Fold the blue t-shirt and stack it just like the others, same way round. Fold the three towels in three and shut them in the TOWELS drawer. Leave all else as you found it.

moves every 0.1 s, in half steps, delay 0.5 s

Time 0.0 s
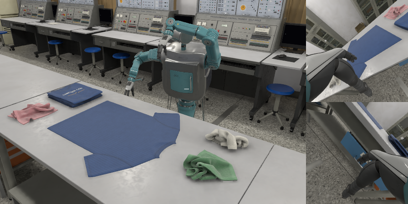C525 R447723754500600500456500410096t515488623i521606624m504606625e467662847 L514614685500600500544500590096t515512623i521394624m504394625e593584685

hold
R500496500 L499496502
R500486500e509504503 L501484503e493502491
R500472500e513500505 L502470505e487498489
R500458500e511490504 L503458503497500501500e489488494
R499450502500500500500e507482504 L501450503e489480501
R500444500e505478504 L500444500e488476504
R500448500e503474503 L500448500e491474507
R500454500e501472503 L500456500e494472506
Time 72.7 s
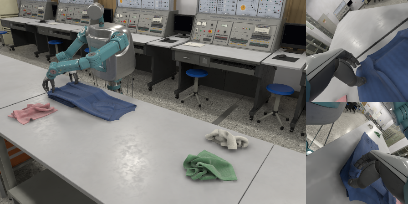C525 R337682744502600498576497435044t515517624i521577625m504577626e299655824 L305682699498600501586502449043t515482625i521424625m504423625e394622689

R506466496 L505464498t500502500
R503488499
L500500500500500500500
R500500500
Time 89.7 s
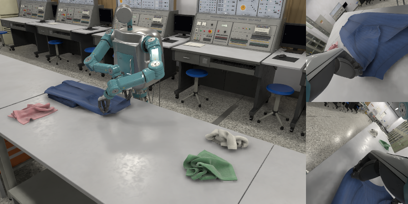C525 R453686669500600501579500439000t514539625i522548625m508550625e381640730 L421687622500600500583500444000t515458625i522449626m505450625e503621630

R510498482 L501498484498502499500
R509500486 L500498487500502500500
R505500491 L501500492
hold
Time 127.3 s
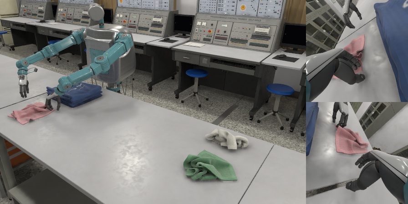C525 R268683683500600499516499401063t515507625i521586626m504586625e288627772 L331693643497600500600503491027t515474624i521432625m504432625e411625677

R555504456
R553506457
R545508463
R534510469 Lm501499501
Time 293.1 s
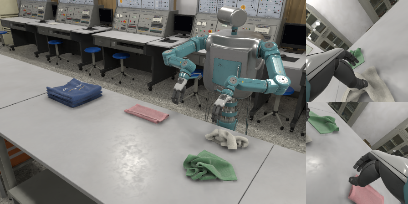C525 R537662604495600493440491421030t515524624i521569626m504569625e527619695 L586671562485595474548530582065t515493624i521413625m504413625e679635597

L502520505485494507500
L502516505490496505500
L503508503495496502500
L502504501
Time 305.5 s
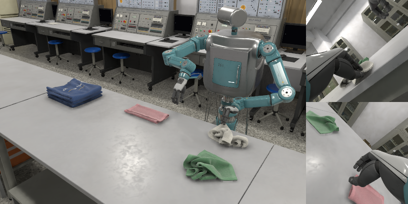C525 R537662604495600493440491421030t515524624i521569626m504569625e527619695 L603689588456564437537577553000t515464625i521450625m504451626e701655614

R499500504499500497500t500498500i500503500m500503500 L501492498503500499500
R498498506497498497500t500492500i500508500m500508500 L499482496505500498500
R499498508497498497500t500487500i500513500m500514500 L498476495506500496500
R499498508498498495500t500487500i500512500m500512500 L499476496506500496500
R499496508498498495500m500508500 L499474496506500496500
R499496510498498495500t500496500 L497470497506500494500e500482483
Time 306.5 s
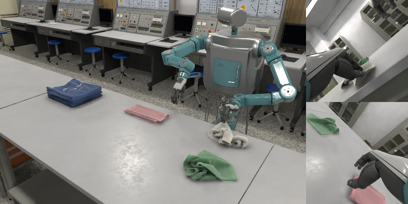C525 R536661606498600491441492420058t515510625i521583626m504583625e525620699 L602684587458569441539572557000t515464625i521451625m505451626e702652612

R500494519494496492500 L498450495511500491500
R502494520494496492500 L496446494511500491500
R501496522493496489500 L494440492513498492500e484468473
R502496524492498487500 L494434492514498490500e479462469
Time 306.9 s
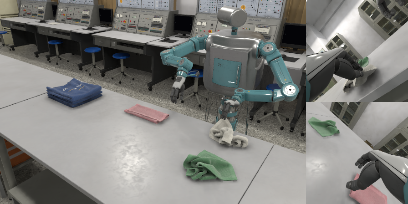C525 R536660608502599488442491419060t515509625i521584626m504584625e523621703 L602677587461574444542568560000t515464625i521451625m505451626e701648608

R503494528490498486500 L492424493517500489500e474458470
R506494532490498486500 L491418495519500488500e468456470
R507494536491498484500 L491412495519500488500e462452470
R508494537489498483500 L489408494520500486500e455448470
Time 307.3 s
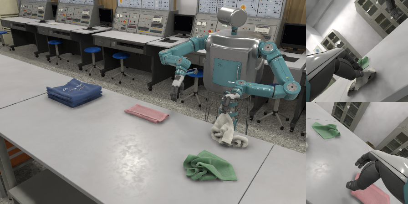C525 R537659612508598484443491418060t515509625i521584626m504584625e520622709 L601667586466580451546559566000t515464625i521451625m505451626e699643603

R508494537487498483500 L489408496520500486500e450446472
R511496536489498482500 L490408499519500488500e448444478
R513498536491498482500 L494408506517500487500e450444480
R514496534491498484500 L495408513515500488500e448442486
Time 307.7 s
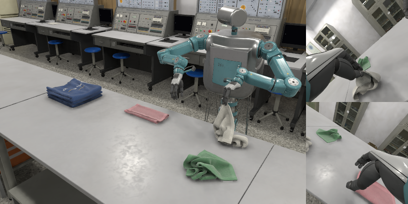C525 R539658619520595476443491418060t515509625i521584626m504584625e518623719 L600648584474589463550545574000t515464625i521451625m505451626e693633597

R515498535491500482500 L497410520514500490500e456430487
R516496533493500483500 L498414525513500492500e468410489
R515498531493498485500 L501424528513500492500e481404493
R514498528493498485500 L505434529513500492500e490412499
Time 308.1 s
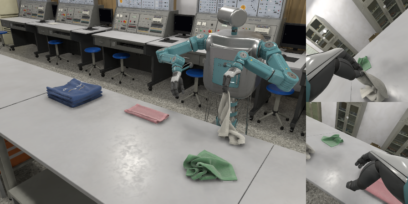C525 R541657625530590470443491418060t515509625i521584626m504584625e516624731 L598631584482595474554531578000t515463625i521451625m505451626e682621592

R511500523494498485500 L505452529511500491500e493430502
R511500518496498488500 L505468527509500493500e494446504
R509502516497500490500 L506478525508500494500m500513492e501456504
R509500516499500491500 L506484525508500496500e507460504
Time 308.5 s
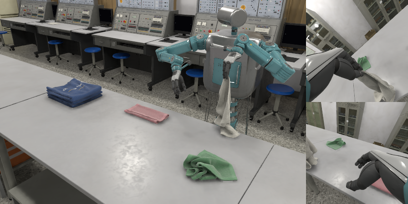C525 R545656632541584464443493418060t515509625i521584626m504584625e516624740 L598613589489598484556520581000t515463625i521451625m505451626e675604590

R509502516498500493500 L509488524505500498500e507468504
R506502513498500493500 L509488524505500498500e505474504
R507502511500500494500 L507492522505500498500e498478506
R506502508500500494500 L508492520503500497500e501480504
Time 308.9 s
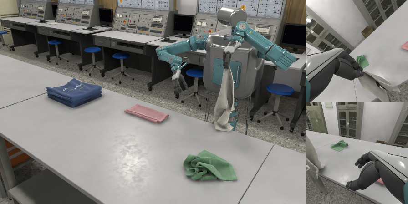C525 R548655637550578461443495418060t515509625i521584626m504584625e516624746 L600603596495600492557509582000t515463625i521451625m505451626e674591591

R504500508 L508494520503500497500e503482503
R504500508499500496500 L508496520505500498500e504482501
R504500506499500496500 L507496517e505484504
R502500505499500496500 L507496517503500499500e505484504
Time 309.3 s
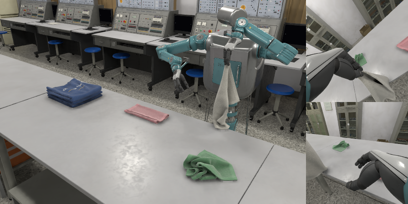C525 R549656640554574460443498418060t515509625i521584626m504584625e516623750 L601601602497600496557505582000t515463625i521451625m504452626e675585592

R502500505499500496500 L507498517503500497500e508484503
L506498515e505484504
R501502503499500497500 L504500508e508488503
Le506496500
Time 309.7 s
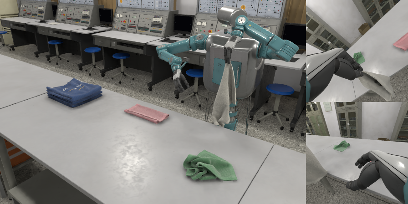C525 R550656641556573460443499418060t515509625i521584626m504584625e517622751 L603600605499600498557502582000t515463625i521451625m504452626e675582593

hold
L500498500
hold
hold
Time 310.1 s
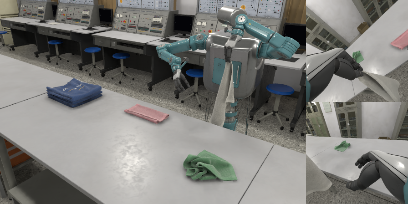C525 R551655642558571460443500418060t515509625i521584626m504584625e517622752 L604599609500600500557500582000t515463625i521451625m504452626e676578593

hold
hold
hold
hold
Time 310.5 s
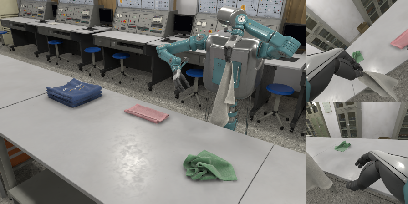C525 R551656642558571459443500418060t515509625i521584626m504584625e517622753 L605599609500600500557500582000t515463625i521451625m504452626e677578593

hold
hold
hold
hold
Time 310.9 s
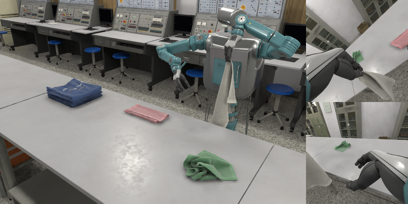C525 R551656642558571459443500418060t515509625i521584626m504584625e517622753 L605599609500600500557500582000t515463625i521451625m504452626e677578593

hold
hold
hold
hold
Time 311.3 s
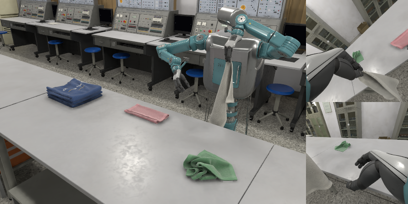C525 R551656642558571459443500418060t515509625i521584626m504584625e517622753 L605599609500600500557500582000t515463625i521451625m504452626e677578593

hold
hold
hold
hold
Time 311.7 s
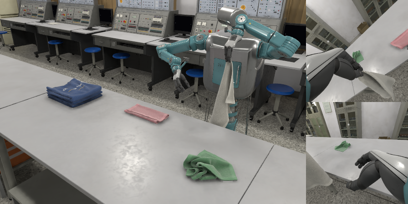C525 R551656642558571459443500418060t515509625i521584626m504584625e517622753 L605599609500600500557500582000t515463625i521451625m504452626e677578593

hold
hold
hold
hold
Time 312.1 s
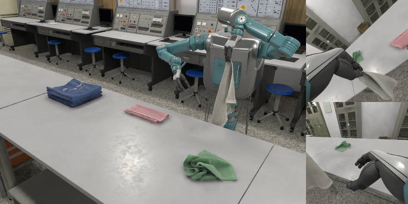C525 R551656642558571459443500418060t515509625i521584626m504584625e517622753 L605599609500600500557500582000t515463625i521451625m504452626e677578593

hold
hold
hold
hold
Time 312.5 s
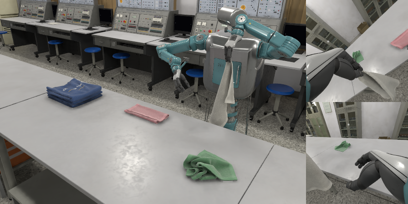C525 R551656642558571459443500418060t515509625i521584626m504584625e517622753 L605599609500600500557500582000t515463625i521451625m504452626e677578593

hold
hold
hold
hold
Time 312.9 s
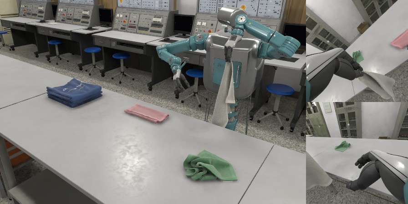C525 R551656642558571459443500418060t515509625i521584626m504584625e517622753 L605599609500600500557500582000t515463625i521451625m504452626e677578593

hold
hold
hold
hold
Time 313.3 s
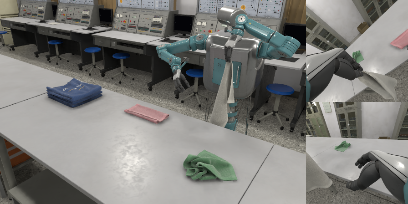C525 R551656642558571459443500418060t515509625i521584626m504584625e517622753 L605599609500600500557500582000t515463625i521451625m504452626e677578593

hold
hold
hold
hold
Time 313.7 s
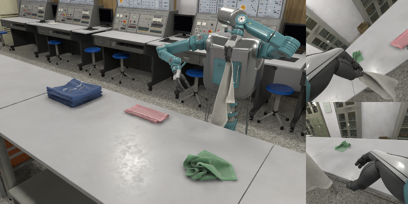C525 R551656642558571459443500418060t515509625i521584626m504584625e517622753 L605599609500600500557500582000t515463625i521451625m504452626e677578593

hold
hold
hold
hold
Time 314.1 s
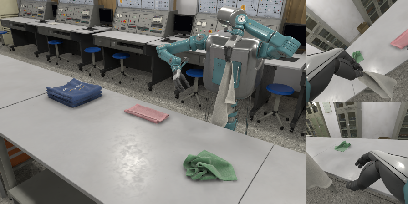C525 R551656642558571459443500418060t515509625i521584626m504584625e517622753 L605599609500600500557500582000t515463625i521451625m504452626e677578593

hold
hold
hold
hold
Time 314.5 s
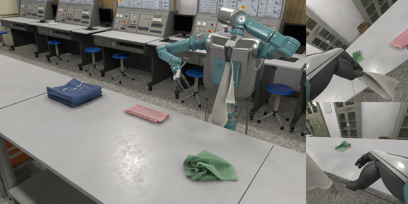C525 R551656642558571459443500418060t515509625i521584626m504584625e517622753 L605599609500600500557500582000t515463625i521451625m504452626e677578593

hold
hold
hold
hold
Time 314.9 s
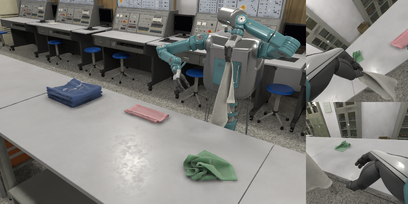C525 R551656642558571459443500418060t515509625i521584626m504584625e517622753 L605599609500600500557500582000t515463625i521451625m504452626e677578593

hold
hold
hold
hold
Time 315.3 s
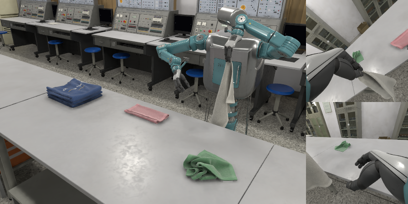C525 R551656642558571459443500418060t515509625i521584626m504584625e517622753 L605599609500600500557500582000t515463625i521451625m504452626e677578593

hold
hold
hold
hold
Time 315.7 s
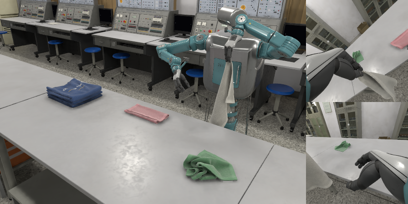C525 R551656642558571459443500418060t515509625i521584626m504584625e517622753 L605599609500600500557500582000t515463625i521451625m504452626e677578593

hold
hold
hold
hold
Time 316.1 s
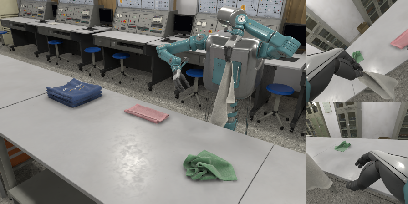C525 R551656642558571459443500418060t515509625i521584626m504584625e517622753 L605599609500600500557500582000t515463625i521451625m504452626e677578593

hold
hold
hold
hold
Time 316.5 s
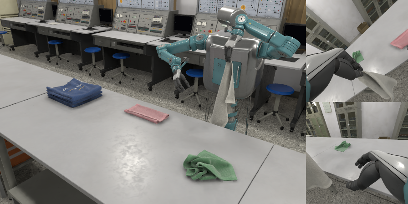C525 R551656642558571459443500418060t515509625i521584626m504584625e517622753 L605599609500600500557500582000t515463625i521451625m504452626e677578593

hold
hold
hold
hold
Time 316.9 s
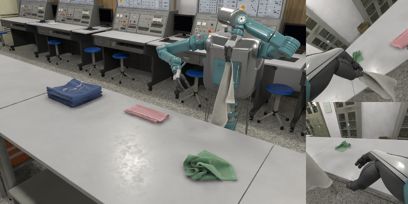C525 R551656642558571459443500418060t515509625i521584626m504584625e517622753 L605599609500600500557500582000t515463625i521451625m504452626e677578593

hold
hold
hold
hold
hold
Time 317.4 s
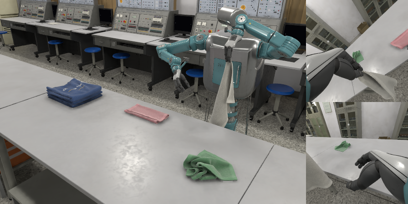C525 R551656642558571459443500418060t515509625i521584626m504584625e517622753 L605599609500600500557500582000t515463625i521451625m504452626e677578593

hold
hold
hold
hold
hold
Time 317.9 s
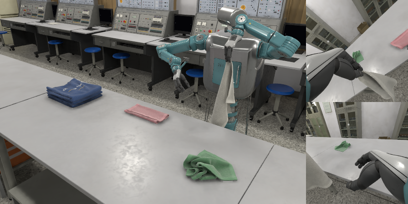C525 R551656642558571459443500418060t515509625i521584626m504584625e517622753 L605599609500600500557500582000t515463625i521451625m504452626e677578593

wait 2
L500500500500504500500
L500500500500510500500e512492502
L500498500500512500500e514490503
L500498500500512500500
R500500500 L500500500503512499500e511500499
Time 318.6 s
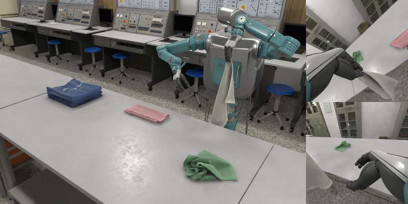C525 R551656642558571459443500418060t515509625i521584626m504584625e517622753 L605599609500600500557500582000t515463625i521451625m504452626e677578593

L500500500503514499500
L502500501500514500500
L500500500500514500500
L500500500501514498500
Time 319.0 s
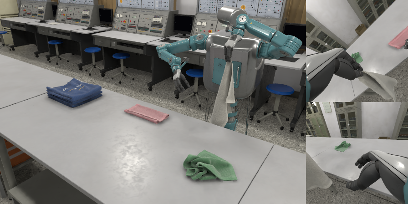C525 R551656642558571459443500418060t515509625i521584626m504584625e517622753 L604599609500600500564500577000t515463625i521451625m504452626e679577593

L500500500501516498500
L500500500500518500500
L500498500500518500500
L500498500503520499500
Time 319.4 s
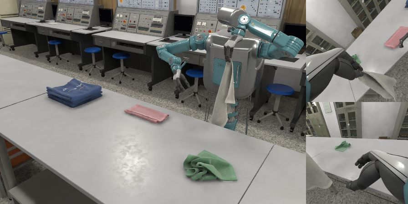C525 R551655642558571459443500418060t515509625i521584626m504584625e517622753 L605599609501600500571499570000t515463625i521451625m504452626e681578593

L500500500503522499500
L500500500500522500500
L500500500500522500500
L499500502501524498500
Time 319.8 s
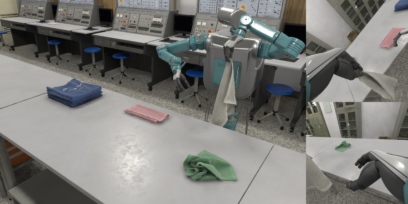C525 R551656642558571459443500418060t515509625i521584626m504584625e517622753 L605599609501600500579499561000t515463625i521451625m504452626e683580592

L500500500501526498500
L500498500501528498500
L502500501501530498500
L500500500501530498500
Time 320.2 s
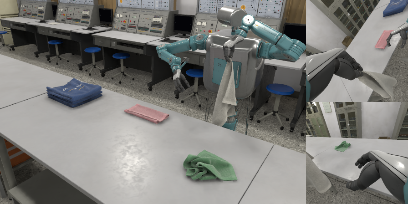C525 R551656642558571459443500418060t515509625i521584626m504584625e517622753 L605599609502600501588498548000t515463625i521451625m504452626e685582592

L500500500503530499500
L499500502503532499500
L500500500501534498500e501508498
L500500500501536498500
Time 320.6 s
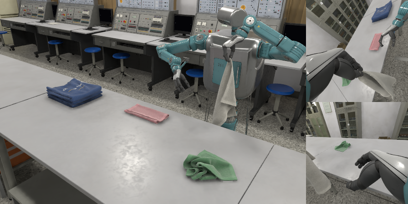C525 R551656642558571459443500418060t515509625i521584626m504584625e517622753 L605599609504600500596496526000t515463625i521451625m504452626e685585591

L500500500499536497500
L499500502499536497500
L501500503499536497500
L501500503499538497500
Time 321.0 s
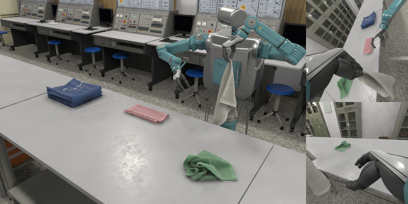C525 R551656642558571459443500418060t515509625i521584626m504584625e517622753 L605599609505600500600495506000t515463625i521451625m504452626e685587591

L500500500499538497500
L500500500497538497500
L501498503498538495500
L501498503498538495500
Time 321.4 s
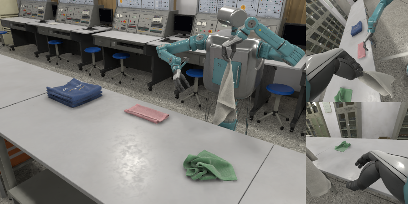C525 R551655642558571459443500418060t515509625i521584626m504584625e517622753 L605599609506600498597494476000t515462625i521451625m504452626e683589590

L502500501499540497500
L502502501499540497500
L502500501497538497500e475496504
L499498502497538497500
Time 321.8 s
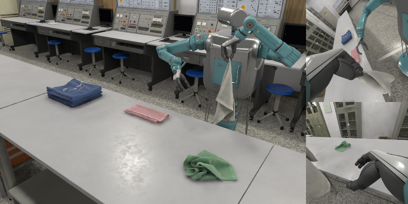C525 R551656642558571459443500418060t515509625i521584626m504584625e517622752 L605599609508600494586490450000t515462625i521451625m504452626e678590590

L501498503499538497500e479486505
L501502503499536497500e492478506
L502500501497534497500e489474507
L502498501496534499500e489476507
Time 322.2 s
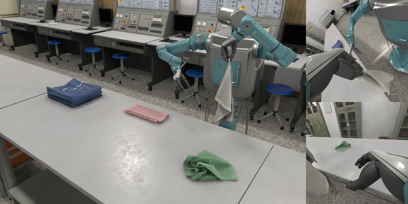C525 R551655642558571459443500418060t515509625i521584626m504584625e517622753 L606599609508599491570488430000t515462625i521451625m504452626e673591591

L502500501498534499500e494478506
L502500501498534499500e489478507
L502500501498532499500e489480507
L501500503497530501500e492478506
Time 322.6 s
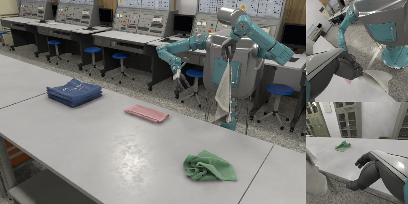C525 R551655642558571459443500418060t515509625i521584626m504584625e517622753 L606599610507599488549486414000t515462625i521451625m504452626e670587592

L501500503497530501500e495478509
L502500501498528499500e493480508
L502500501498526499500
L500498500498524499500e491486507
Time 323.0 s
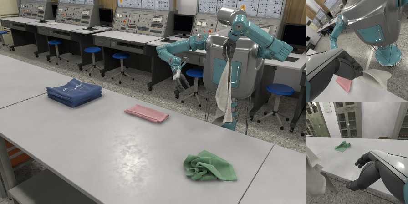C525 R551656642558571459443500418060t515509625i521584626m504584625e517622752 L606599610504599485526485405000t515462625i521451625m504452626e668582594

L502500501498524499500e495478509
L502500501498524499500
L502500501497522501500e492488506
L500500500498520499500
